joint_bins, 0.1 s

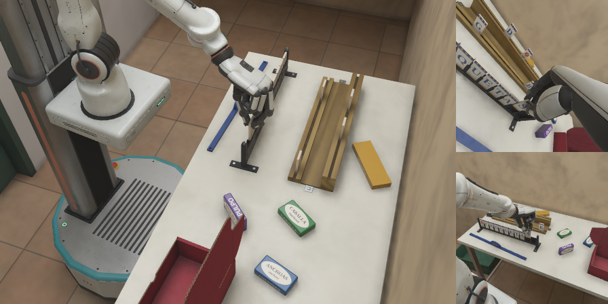R joints -17 -9 137 -70 25 49, 537 58 132, 13 -31 -94, 98 17 8, 1, tips 22 53 176, 34 76 178, 10 76 178, -14 60 80, -31 59 72. Torso joints 503. Base. Camera 934 -836 1118, -31 58 -75, 89 45 -2

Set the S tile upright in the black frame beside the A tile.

128 129 129 125 127 131 0 128 128 128 128 128 128 128 127 128 128 128 128 128 128 128 128 128 128 128
